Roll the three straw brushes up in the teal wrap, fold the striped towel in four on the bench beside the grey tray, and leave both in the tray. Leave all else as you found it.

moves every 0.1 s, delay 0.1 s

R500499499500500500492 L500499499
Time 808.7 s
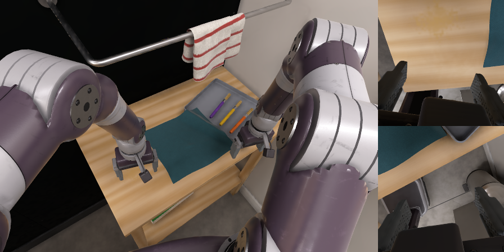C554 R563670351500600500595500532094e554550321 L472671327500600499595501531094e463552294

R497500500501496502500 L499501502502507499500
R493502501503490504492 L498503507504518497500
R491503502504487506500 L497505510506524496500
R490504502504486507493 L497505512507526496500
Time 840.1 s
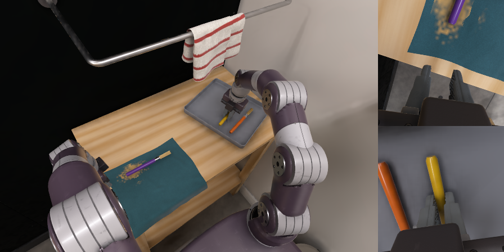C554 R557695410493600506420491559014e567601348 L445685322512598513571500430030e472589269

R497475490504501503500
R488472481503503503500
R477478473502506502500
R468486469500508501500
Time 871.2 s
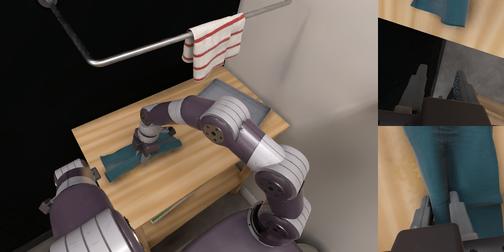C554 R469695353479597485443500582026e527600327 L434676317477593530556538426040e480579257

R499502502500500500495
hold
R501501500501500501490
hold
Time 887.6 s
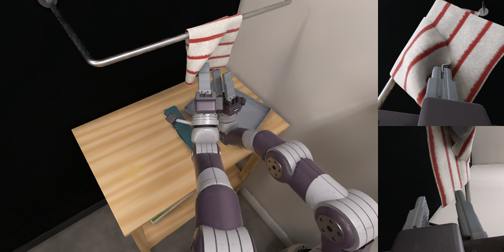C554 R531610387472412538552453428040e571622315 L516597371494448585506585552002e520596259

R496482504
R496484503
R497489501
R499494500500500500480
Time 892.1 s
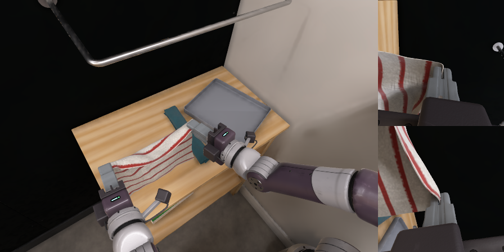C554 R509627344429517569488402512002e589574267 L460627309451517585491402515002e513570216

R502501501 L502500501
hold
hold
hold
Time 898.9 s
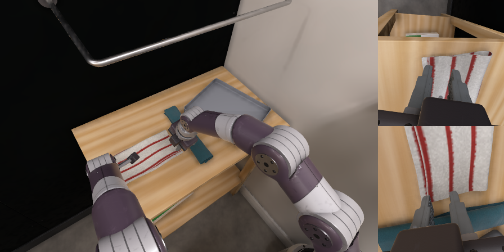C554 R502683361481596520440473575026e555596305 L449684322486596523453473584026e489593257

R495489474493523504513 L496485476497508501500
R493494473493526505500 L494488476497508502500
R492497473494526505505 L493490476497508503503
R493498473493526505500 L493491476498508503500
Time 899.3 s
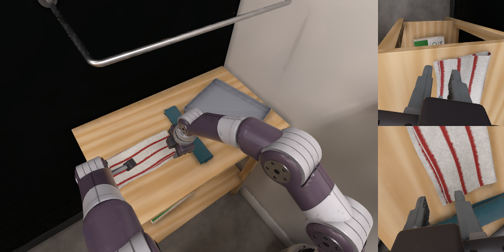C554 R498680350481597518473477594044e554591299 L446679312485597521464475590027e489587250

R493497473493526506505 L494491476498508503500
R493496473493526506500 L494491477497508503500
R493496473493527505506 L494491476497508503500
R492497474493526505500 L493491476497508502500
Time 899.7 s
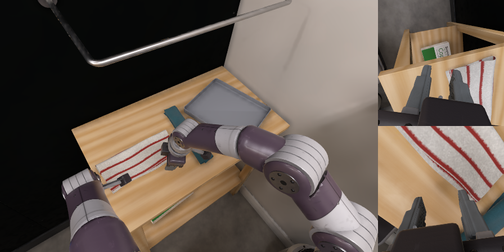C554 R495679340480596517509485598055e554588293 L443675303484597520475476594029e489583244

R492498473492526505505 L493491476497508502500
R493497474492525505500 L494491477498507503500
R494497477493523504500 L495491480498506503500
R497498485496514503500 L497494487498504501500
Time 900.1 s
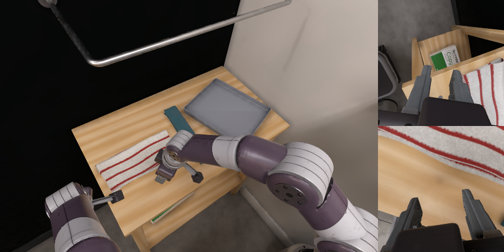C554 R491679329479597514546497589060e553587288 L440672293482596520487478597029e490579238

hold
L501500500
hold
R501499500
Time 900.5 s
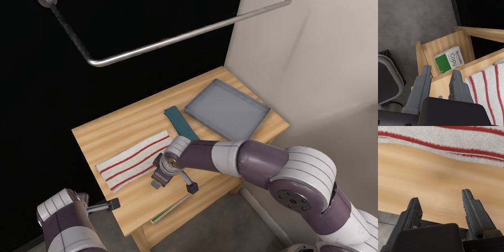C554 R490679327478597514553500585060e553586288 L439671291483597519489479597029e490579237

hold
hold
hold
hold
L502498499 B504500500
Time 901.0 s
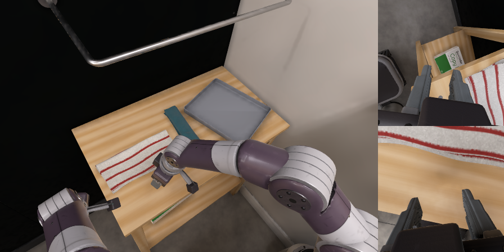C554 R490678327478597514553500585060e553586288 L439671291483597519489479597029e490579237

B514500500
B528501500
L498502503 B541501500
B550501500
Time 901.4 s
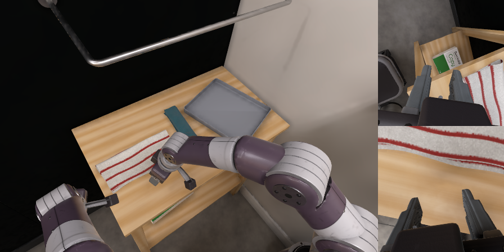C554 R484678335478596514553500585060e547587297 L434670299482597519489479597029e484579246

B554501500
B552502500
B546502500
B535501500
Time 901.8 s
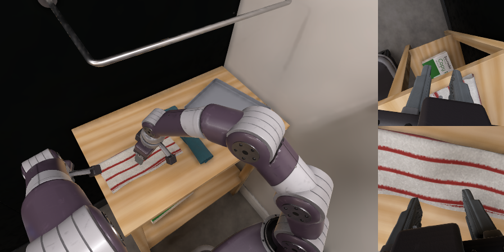C554 R470679354478597513553500585060e533586314 L419672318483597518489480597029e470579263

B522500500
hold
hold
hold
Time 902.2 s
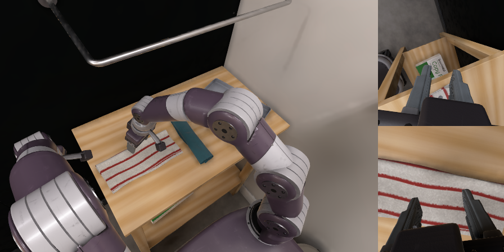C554 R467678357478597514553500585060e531586318 L416671321483597519489479597029e468578267

hold
hold
hold
hold
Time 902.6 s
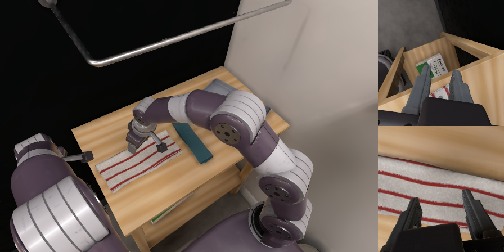C554 R467679358478597514553500585060e530587319 L416671322483597519489479597029e467579268

hold
hold
L501499500
R501502499500502500500
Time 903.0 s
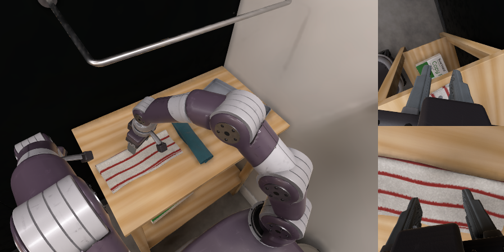C554 R467678357478597514553500585060e530586318 L416671321483597519489479597029e467579268

R502507497499508499500
R503513494498513498500 L501499499
R503515493498515498500
R503516493499516499500
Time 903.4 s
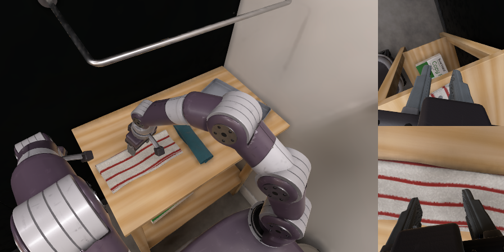C554 R468683356482597515564500577060e528589318 L416671321483597519489479597029e467579268

R504518494499516499500
R503519495499514499500
R502517496499509499500
R502515497500504499500
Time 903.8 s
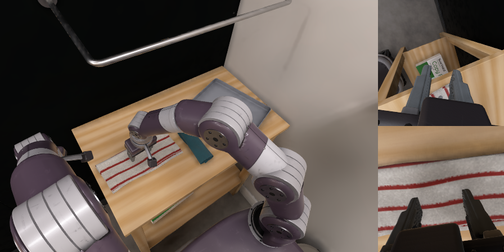C554 R468691354487598517579500561060e524592318 L416671321483597519489479597029e467579268

R502514499500502500500
R501513499
R501507500
hold
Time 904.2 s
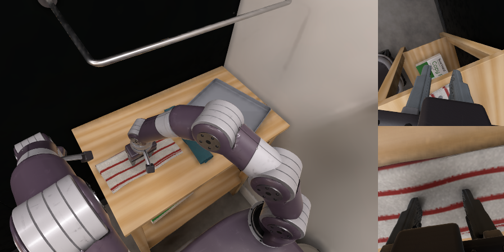C554 R468696353488598517581500559060e522595319 L416671321483597519489479597029e467579268

hold
R502504500500500500490
R501504500500500500490
R501504500500500500490
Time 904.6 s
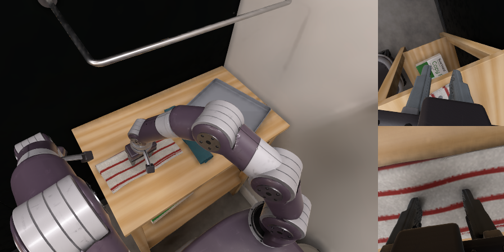C554 R468696353488598517581500559050e522595319 L416671321483597519489479597029e467579268

R501504500500500500490
hold
R502504500500499500497
hold
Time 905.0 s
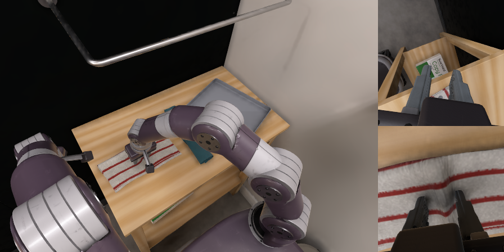C554 R468696353488598517581500559038e522595319 L416671321483597519489479597029e467579268

hold
R502504500500500500490
R502504500500500500490
R501504500500500500490
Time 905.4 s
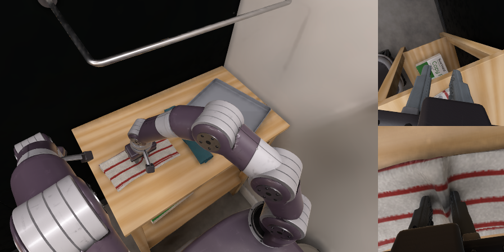C554 R468696353488598517581500559029e522595319 L416671321483597519489479597029e467579268

R501504501500500500490
R501504501500500500490
R501504501500500500490
R502504500500500500495
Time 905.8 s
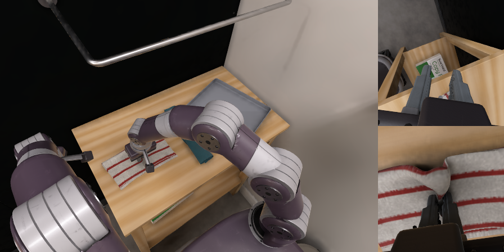C554 R468696354487598517581500559010e522595319 L416671321483597519489479597029e467579268

R502504500500500500495
hold
R501503500
R501494500499500501500
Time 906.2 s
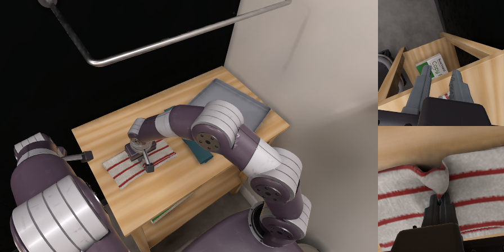C554 R468696354488598517581500559004e522595319 L416671321483597519489479597029e467579268

R500481499497500504490
R499467498495500507500
R499459497494500508500
R496457495494500508500
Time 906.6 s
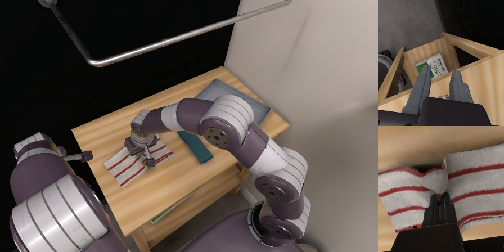C554 R467684353479597511581511558004e529588318 L416671321483597519489479597029e467579268

R490457492494500508500
R484459489493500508500
R481461485493500508500
R483467487494500508500
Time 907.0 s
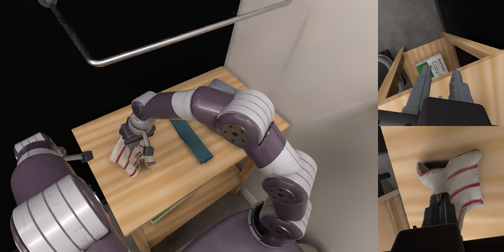C554 R461667349468595502579525556004e534582315 L416671322483597519489479597029e467579268

R489476491494500508500
R503494501495500506500
R516511511496500504500
R523520517497500503500
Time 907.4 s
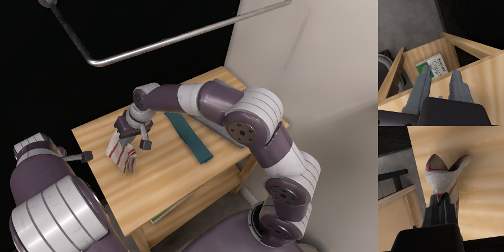C554 R462664350458591495575537554004e537581316 L416671321483597519489479597029e467579268

R526523518498500503500
R526522518498501504500
R525521517497501505500
R524522516496500505500
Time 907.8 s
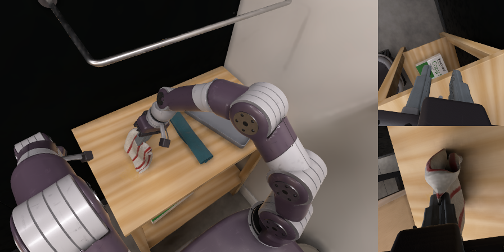C554 R473674357452587491573545552004e541583322 L416671321483597519489479597029e467579268

R523524516496500505500
R520524514496500506500
R518524512495500506500
R516522509496500505500
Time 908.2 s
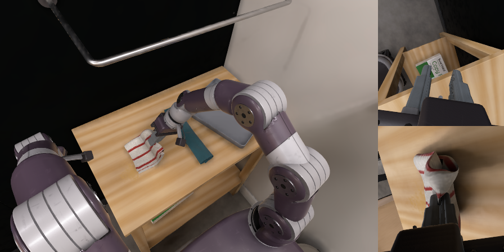C554 R480684363446583486569553549004e544589331 L416671322483597519489479597029e467579268

R514519508497500505500
R512517507497500505500
R510516506497500504500
R507511505498500503500
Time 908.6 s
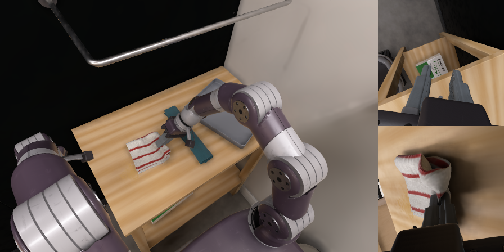C554 R485692366440578482565561546004e545596337 L416671322483597519489479597029e467579268

R505505502499500501522
R503499500
R503494500
R503495501
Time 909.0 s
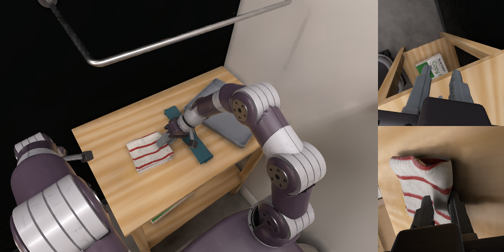C554 R487692367439577482564562546026e546597338 L416671321483597519489479597029e467579268

hold
hold
hold
R505489501
R511480503
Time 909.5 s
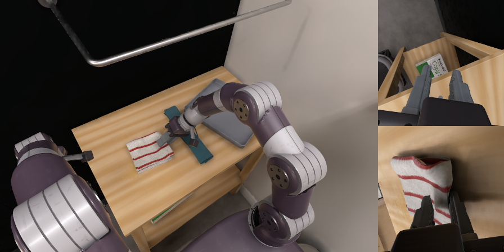C554 R487691367439577482564561546026e547595337 L416671322483597519489479597029e467579268

R515477505502501499500
R517478508505501498518
R519484513510502494500
R520491517515503489530
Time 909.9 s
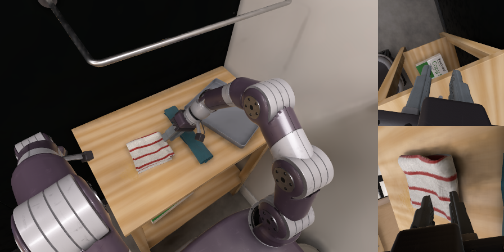C554 R494682371441580487566557548042e552588333 L416671322483597519489479597029e467579268

R520497519517504486500
R519500519517504486514
R519501520516504485500
R519501519515503484513
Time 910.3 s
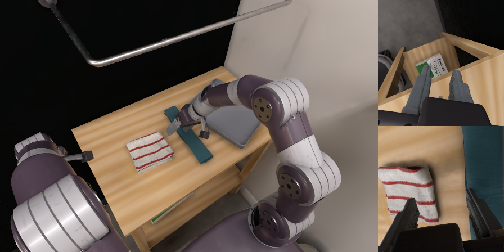C554 R504681380461591513580527554071e553583327 L416671322483597519489479597029e467579268

R517501518514502483500
R514501516512502485500
R509500510508502491500
hold
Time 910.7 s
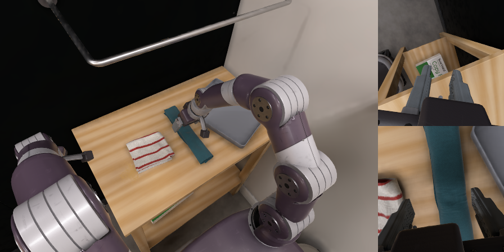C554 R510682386481594528584501554084e550582327 L416671322483597519489479597029e467579268

hold
R501500499500500499500
hold
hold
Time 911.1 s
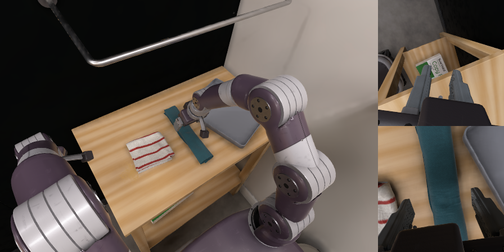C554 R510682386482594529584500554084e550582327 L416671322483597519489479597029e467579268

R502508499500501500492
R503517499500501500488
R503520499500501501500
R502520499
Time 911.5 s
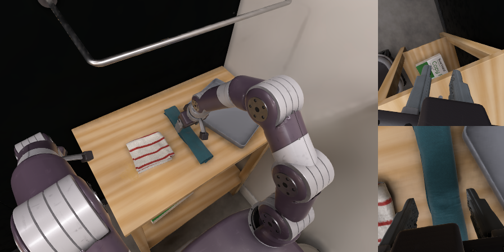C554 R511688386482594529585500553072e548584329 L416671322483597519489479597029e467579268

R502517499500501500500
R501513499
R501508499
R501504499
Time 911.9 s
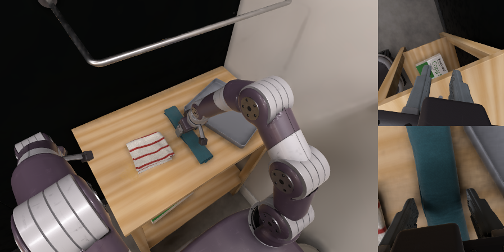C554 R511695386482594529585500552072e547588332 L416671322483597519489479597029e467579268

hold
hold
R500499500500500500475
hold
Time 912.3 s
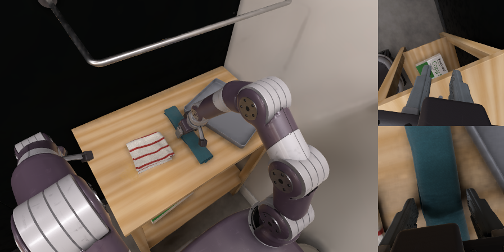C554 R511695386482594529585500552071e546588332 L416671322483597519489479597029e467579268

hold
hold
R501499499501500500490
R501499499501500500490
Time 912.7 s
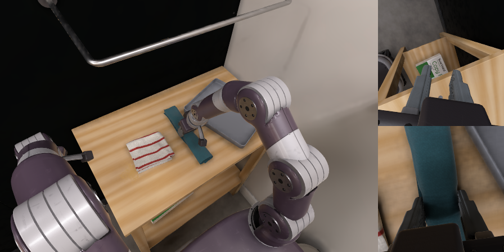C554 R511695386483594529586500552038e546588332 L416671322483597519489479597029e467579268

R500499499500500500490
R500499499500500500490
R501499499500500500493
hold
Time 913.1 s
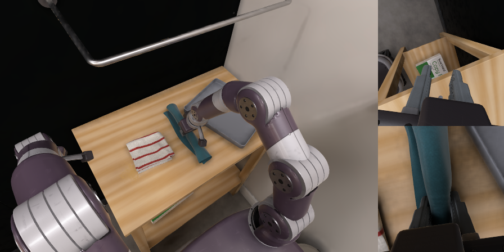C554 R511695386483594529586500552022e546588332 L416671322483597519489479597029e467579268

hold
R500499500500500500490
R500499500500500500490
R500499499500500501490
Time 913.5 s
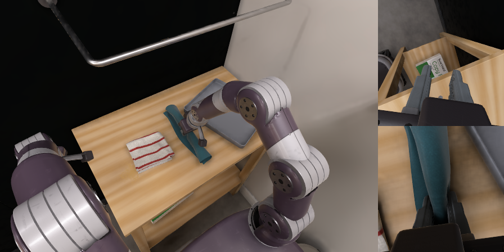C554 R511695386483594529586500552021e546588332 L416671322483597519489479597029e467579268

hold
R501499499500500500500
hold
hold
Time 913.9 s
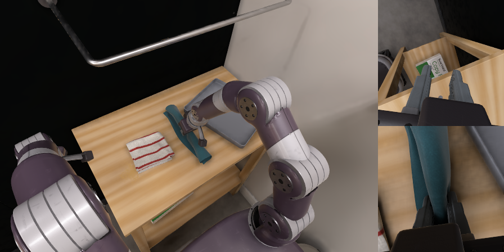C554 R511695386482594529585500552021e546588332 L416671322483597519489479597029e467579268

R503485502
R507472505
R513466508500499500500
R519469513499497499500
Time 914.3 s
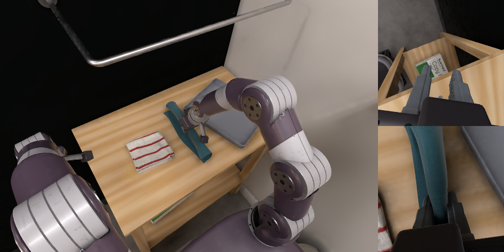C554 R513687388482594529585500552021e551583329 L416671322483597519489479597029e467579268

R529477523499494498500
R538488532499492498500
R543495535499490499500
R543498535499490499500
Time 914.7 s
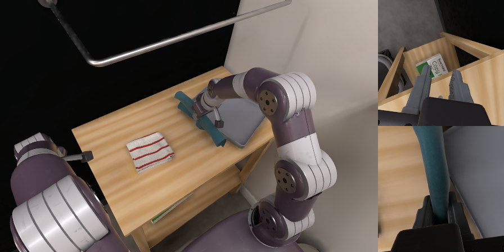C554 R527679398481595525580500561021e559583334 L416671322483597519489479597029e467579268

R543498534500490500500
R543498534501489500500
R542499534502489500500
R542500534503489500500
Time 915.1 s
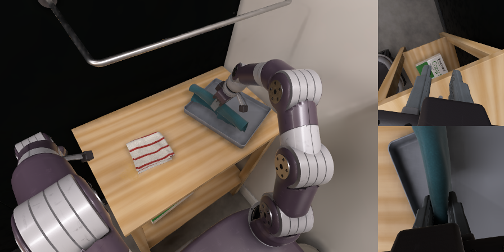C554 R546679413476595521568501573021e568589344 L416671322483597519489479597029e467579268

R538503533505491498500
R532508532508494496500
R525512530512497493500
R520515527515499490500
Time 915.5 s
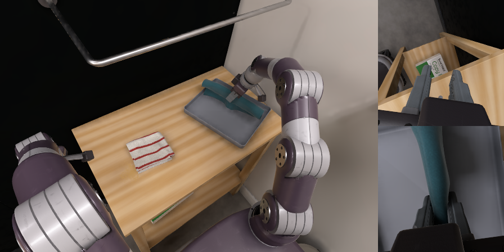C554 R561681427476594526559493580021e575596351 L417671322483597519489479597029e467579268

R516517522516500489500
R512518517516501489500
R509514512516501488500
R507510508517501487500
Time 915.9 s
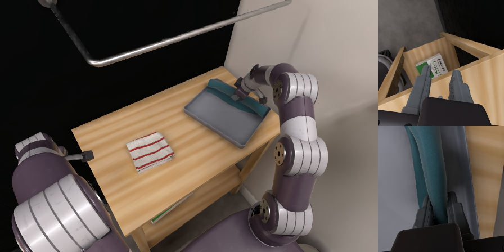C554 R569690437494587548555463575021e573599352 L417671322483597519489479597029e467579268

R502506505513500492500
R498502502506499498510
R498499498
R497496496501500500514
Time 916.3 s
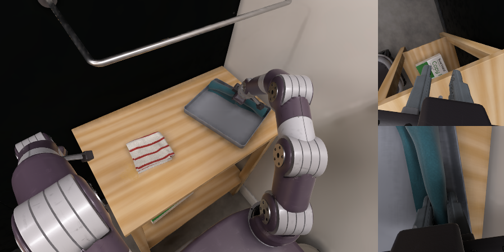C554 R570692439500582558552451570031e572600352 L416671322483597519489479597029e467579268

R497495495
R497497495
hold
hold
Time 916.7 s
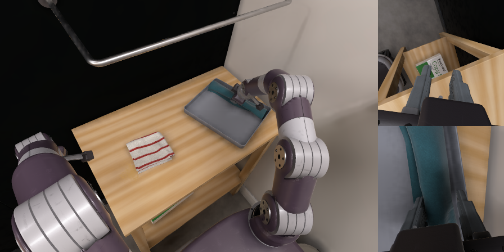C554 R569690437500581558552450569044e571599351 L416671322483597519489479597029e467579268

hold
hold
R500488494497500499500
R500477488495500499500
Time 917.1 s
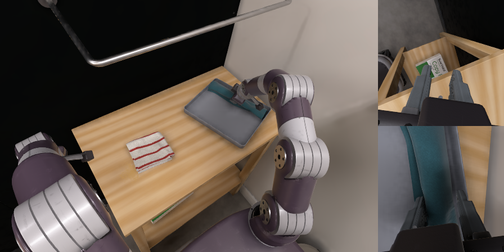C554 R569690437501582557552451570044e571597350 L416671322483597519489479597029e467579268

R499472484494500500500
R496473481493501501500
R486478476493503504500
R474485470493505508500
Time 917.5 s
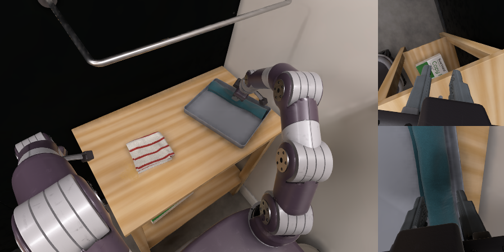C554 R567679430500587550553457573044e570589343 L417671322483597519489479597029e467579268

R465493466493507510500
R461497465493508511500
R459499464493508512500
R459500463493508512500
